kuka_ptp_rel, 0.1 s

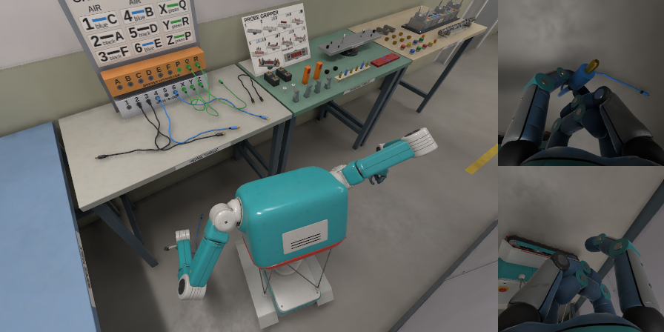R joints 59 147 -92 126 -66 50 -6, 164 -595 507, -28 -1 -96, -94 18 28, 0, tips 0 18 95, 15 0 123, 0 -16 67, -15 0 123. L joints -16 35 12 114 -152 66 55, 250 517 220, 14 16 -98, 62 76 21, 0, tips 0 -18 95, 16 0 124, 0 16 67, 3 0 114. Torso joints 16. Base. Camera -329 333 1597, 59 -21 -78, -32 -95 1

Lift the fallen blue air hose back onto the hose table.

L: PTP_REL {A1 -2.41, A2 -0.54, A3 -0.21, A4 3.13, A5 -0.67, A6 0.19, A7 0.03}
